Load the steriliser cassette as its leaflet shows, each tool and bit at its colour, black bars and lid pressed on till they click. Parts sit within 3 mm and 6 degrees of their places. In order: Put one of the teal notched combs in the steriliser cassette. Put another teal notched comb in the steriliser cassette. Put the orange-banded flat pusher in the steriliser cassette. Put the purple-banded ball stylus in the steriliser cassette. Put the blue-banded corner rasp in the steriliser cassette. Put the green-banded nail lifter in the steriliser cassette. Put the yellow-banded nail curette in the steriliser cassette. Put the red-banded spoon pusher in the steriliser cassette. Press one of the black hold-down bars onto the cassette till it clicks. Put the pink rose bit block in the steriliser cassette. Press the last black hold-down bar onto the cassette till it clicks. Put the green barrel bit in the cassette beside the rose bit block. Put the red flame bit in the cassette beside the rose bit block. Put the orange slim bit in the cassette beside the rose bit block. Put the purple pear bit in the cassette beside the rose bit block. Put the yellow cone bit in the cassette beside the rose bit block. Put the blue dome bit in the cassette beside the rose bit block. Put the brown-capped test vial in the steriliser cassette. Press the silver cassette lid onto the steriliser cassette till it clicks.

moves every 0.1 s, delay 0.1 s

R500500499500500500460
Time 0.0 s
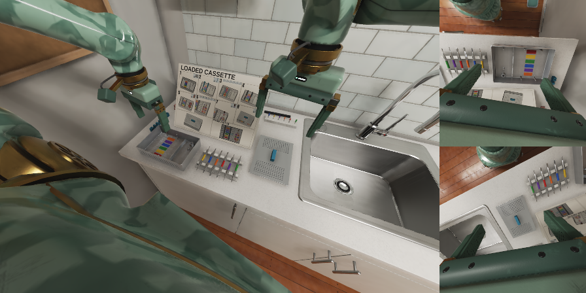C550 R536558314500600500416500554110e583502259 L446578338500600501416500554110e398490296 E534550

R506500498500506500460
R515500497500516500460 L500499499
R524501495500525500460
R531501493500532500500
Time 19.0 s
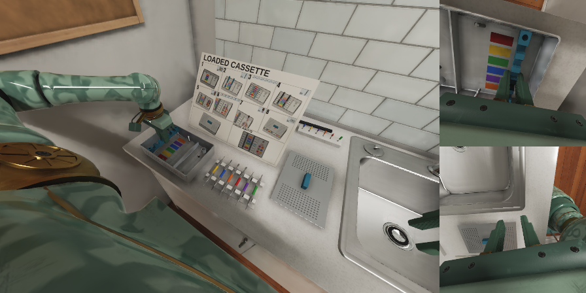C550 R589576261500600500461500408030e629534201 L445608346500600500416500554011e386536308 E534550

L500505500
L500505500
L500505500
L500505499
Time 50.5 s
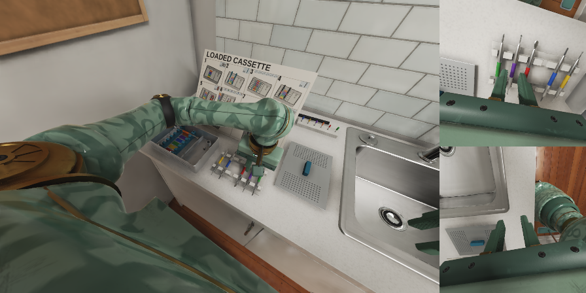C550 R589576261500600500461500408030e629534201 L526606310500600500412500548020e459564334 E534550

L500514500
L499510499e498511495
L499507499
L500503500
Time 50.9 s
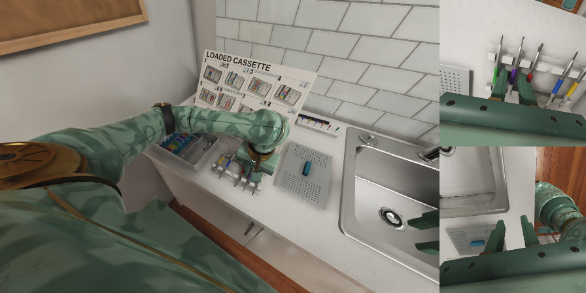C550 R589576261500600500461500408030e629535201 L526612310500600500412500548020e458570332 E534550

hold
hold
L500500500500500500480
hold
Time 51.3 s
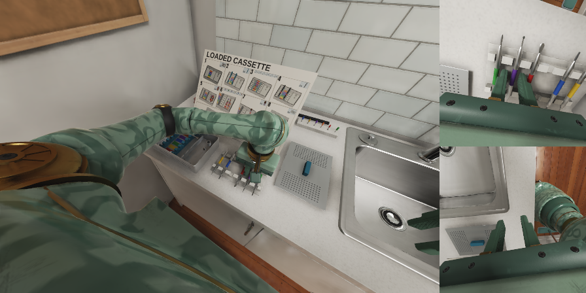C550 R589577261500600500461500408030e629534201 L526613311500600500412500548015e458571332 E534550

hold
hold
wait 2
L499488500500497500500
L496476502500493500500
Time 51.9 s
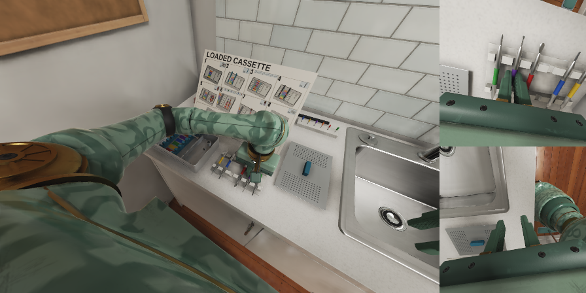C550 R589577261500600500461500408030e629534201 L526612311500600499412500547006e458571332 E534550

L484471511500484500500
L470472521500476500500e468472512
L459480529500471500500e453479507
L452491533500469501500e445485501
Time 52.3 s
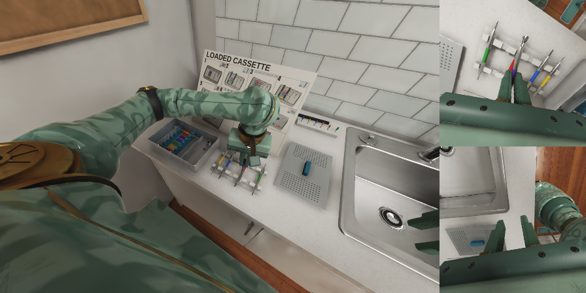C550 R589577261500600500461500408030e628535201 L519601315501600500404500527006e451560337 E534550

L450498535500469501500e442490495
L450501535500469501500
L450502535500469500500
L450502535500469500500
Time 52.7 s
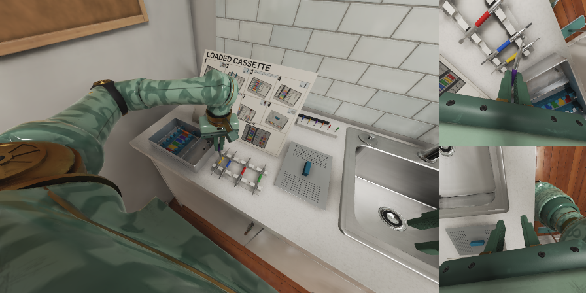C550 R589577261500600500461500408030e629535201 L495600332500600500403500475006e427555335 E534550

L450502535500469501500
L451501535500469501500
L452501533501470500500
L455502531501472500500
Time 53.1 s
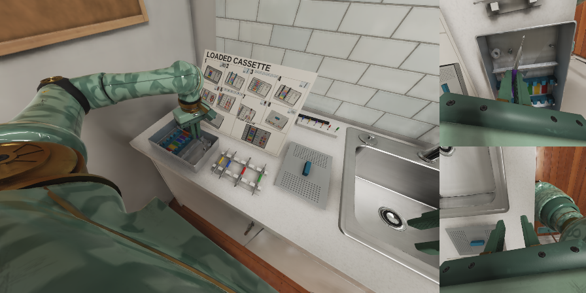C550 R589577261500600500461500408030e629535201 L474600347500600499426500433006e407549326 E534550

L464501525501478501500
L475500517500485501500
L488500508500492500500
hold
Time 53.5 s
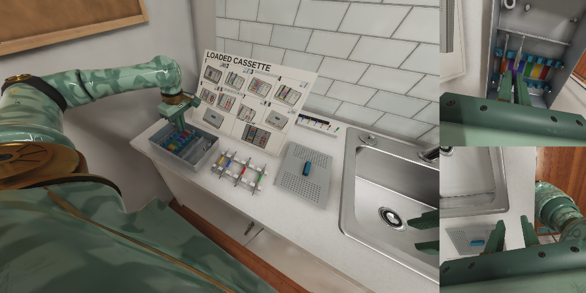C550 R589577261500600500461500408030e629535201 L460601356500600500448500414006e398545320 E534550

hold
hold
L500500500
L500501500
L500506500
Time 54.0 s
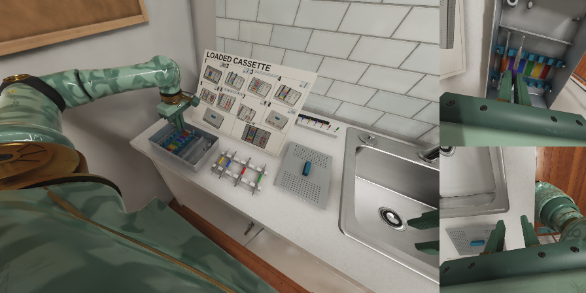C550 R589577261500600500461500408030e629535201 L459601357500600500449500414006e397545320 E534550

L500512500
L500516500
L500517500
L499515500
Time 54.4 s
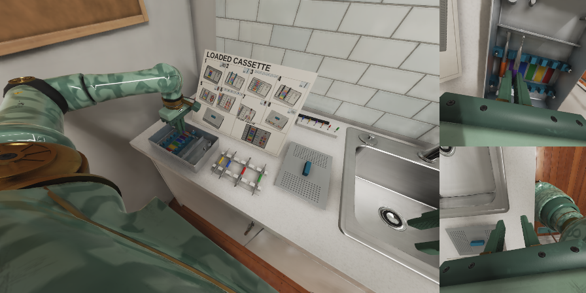C550 R589577261500600500461500408030e629535201 L459607357500600500449500414006e398546320 E534550

L499512500
L500509499
L500506499
L500503499
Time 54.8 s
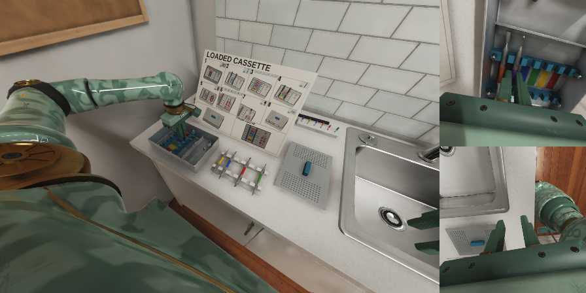C550 R589577261500600500461500408030e629535201 L459612357500600500449500414006e398548320 E534550

hold
hold
L500500500500500500500
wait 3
L500500500500500500510
L500500500500500500506
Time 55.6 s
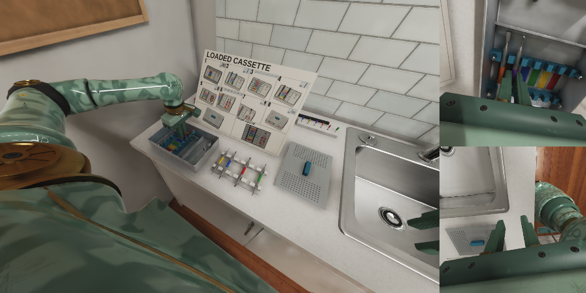C550 R589577261500600500461500408030e629535201 L459612357501600500449500414006e398548320 E534550

hold
hold
L500495499
L500485499500500501500
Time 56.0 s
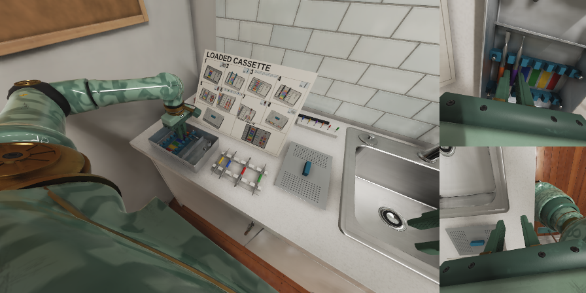C550 R589577261500600500461500408030e629535201 L459612357501600500449500414012e398548320 E534550

L501476499500503501500
L505473497500510500500
L512475491500518500500
L523481482500526500500
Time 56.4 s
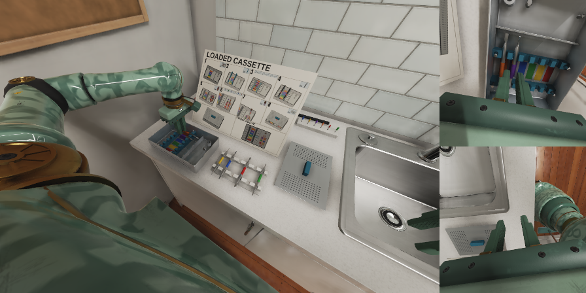C550 R589577261500600500461500408030e629535201 L460603356500600500443500418012e398546320 E534550

L533488475500532500508
L537495471499534500500
L538500471499534500500
L538502470500534500500
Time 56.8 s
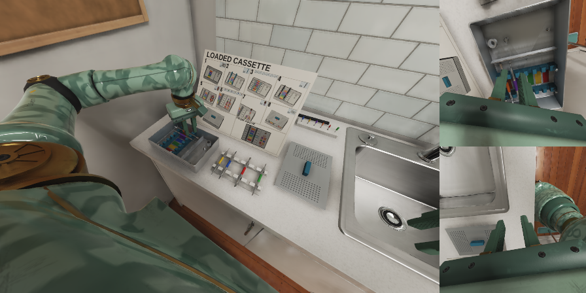C550 R589577261500600500461500408030e629535201 L473598347500600500413500451020e405548325 E534550

L538502470500533500500
L538502470499533500500
L538502471499534500500
L537502471500533500500
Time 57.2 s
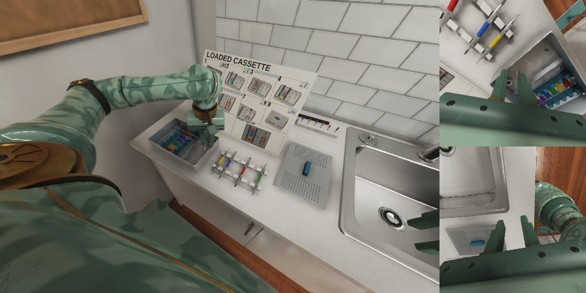C550 R589577261500600500461500408030e629534201 L490599334500600500400500500020e419553332 E534550

L533502473500530500500
L526501479500523500500e531511504
L518501486500515499500
L508501493499507499500
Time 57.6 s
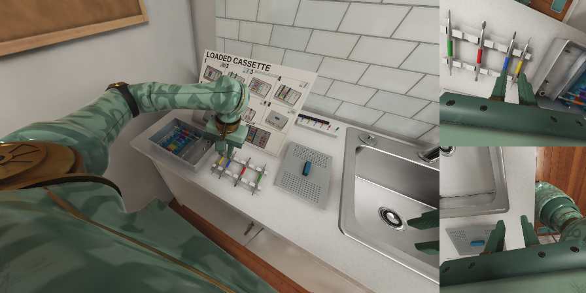C550 R589577261500600500461500408030e628535201 L505600323499600500410499543020e435558336 E534550

L501500498
L499499500500500500500
hold
L500502500
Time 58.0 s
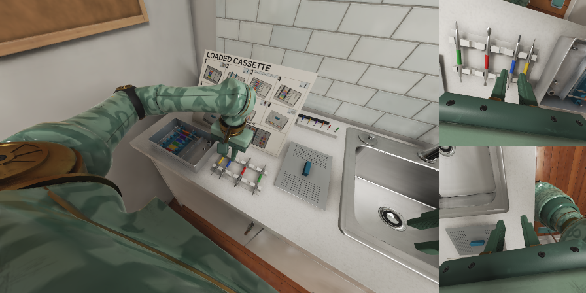C550 R589577261500600500461500408030e629535201 L507600322500600500413500549020e438559336 E534550

L500509500
L499515500500499500500
L499518500
L499518500500499500500
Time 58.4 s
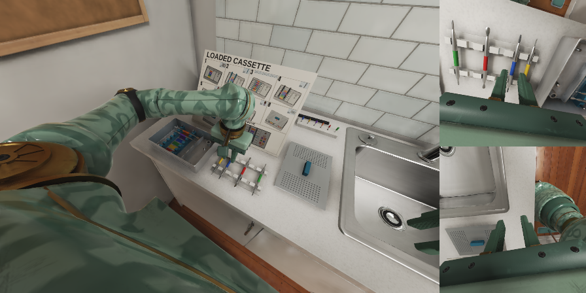C550 R589577261500600500461500408030e629535201 L507604322499600500413500549020e437561335 E534550

L500516499
L500513499
L499509500
L499506500
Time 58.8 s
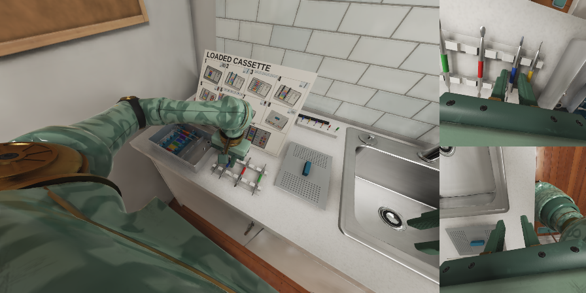C550 R589577261500600500461500408030e629535201 L507611322499600500412499548020e437566334 E534550

hold
hold
L500499499500499499480
L500500499
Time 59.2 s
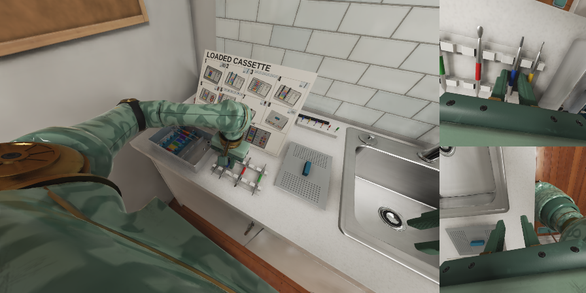C550 R589577261500600500461500408030e629535201 L507613322499600500412500548020e436567333 E534550

L500500500500500500500
L500500500
hold
hold
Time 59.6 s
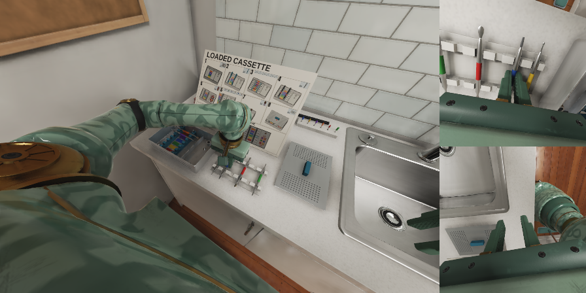C550 R589577261500600500461500408030e629535201 L507613322500600500412500547006e436567333 E534550

L499490500500497500500
L497479502500493500500e499487505
L488472508500483500500e489479505
L477473514500473500500e477474503
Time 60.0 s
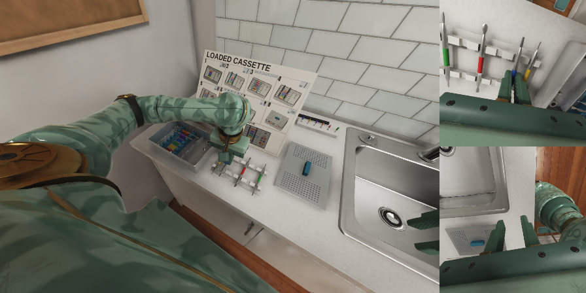C550 R589577261500600500461500408030e629535201 L505607322500600500408500540006e436564334 E534550

L466480521500467500500e464477497
L459489525500465500500
L456496527500464501500
L455500528500464501500
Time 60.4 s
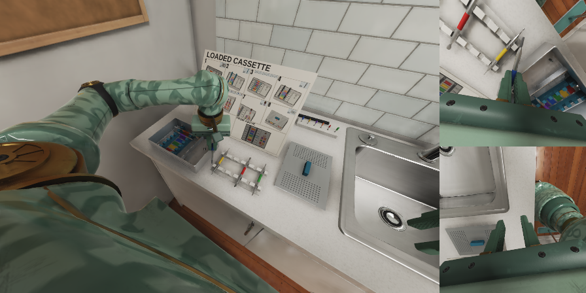C550 R589577261500600500461500408030e629535201 L490600332500600500400500491006e421555333 E534550

L455502528500464500500
L455502528501464500500
L456502527501464501500
L458502526500466501500
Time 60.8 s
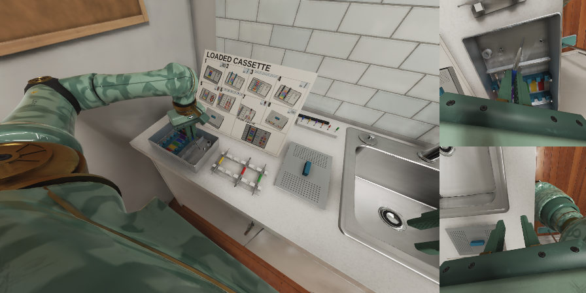C550 R589577261500600500461500408030e629535201 L470600344500600500420500439006e403548324 E534550

L466502521500473500500
L476501515501480500500
L487500508501489500500
L496499502
